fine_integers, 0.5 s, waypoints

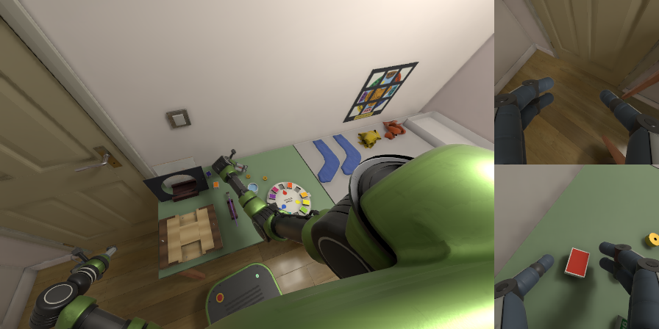R 668 -261 813, 10 -70 -71, -90 -37 23, 59, tips 0 -39 145, 12 37 146, -12 38 147. L 451 448 881, 59 39 -71, 37 -91 -19, 61, tips 0 40 146, 12 -38 147, -12 -38 147. Base. Camera 101 -32 1610, 55 -27 -79, -43 -90 0
66848,-26089,81287,21014,-12764,6442,5947,0,-3895,14516,1151,3735,14629,-1151,3788,14662,45081,44766,88092,-26108,-3985,-9968,6063,0,3976,14572,1152,-3790,14692,-1152,-3804,14693,0,0,0

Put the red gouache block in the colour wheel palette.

66732,-26055,83472,23428,-9325,8020,6014,0,-3892,14500,1151,3774,14633,-1151,3848,14658,45076,44789,88083,-26113,-3989,-9969,6086,0,3952,14570,1152,-3845,14692,-1151,-3805,14692,-14,-14,0
